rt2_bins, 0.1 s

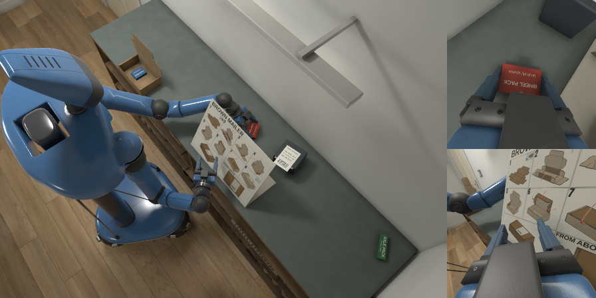R 362 -329 111, 71 70 -9, 71 -71 0, 65. L 658 -297 22, 31 -59 -74, -85 -52 6, 84. Base. Camera 15 -928 1574, 27 36 -89, 78 -62 -2

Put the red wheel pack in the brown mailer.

0 128 128 128 128 128 128 79 127 129 134 128 128 128 36 128 128 128
